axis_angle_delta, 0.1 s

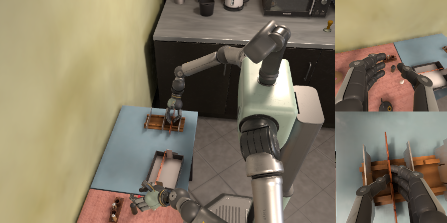R 481 -349 862, 12 49 -86, 99 -5 11, 0, tips 0 -9 144, 23 6 146, 0 5 146, -23 5 146. L 503 300 1112, 77 -27 -58, -33 -94 -1, 26, tips 0 23 145, 23 -21 146, 0 -21 146, -23 -21 146. Base. Camera 233 844 2208, 15 -68 -72, -98 -17 -5

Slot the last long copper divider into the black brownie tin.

right position: 0.0 0.0 0.9; thumb: 0.0 2.7 -1.8; index: 0.0 -1.6 -0.8; middle: 0.0 -1.5 -0.7; ring: 0.0 -1.8 -0.9
left position: 0.0 0.0 0.0; gripper: 2.7; thumb: 0.0 0.0 0.0; index: 0.0 0.1 0.0; middle: 0.0 0.0 0.0; ring: 0.0 0.0 0.0
base: 0.0 0.0 0.0
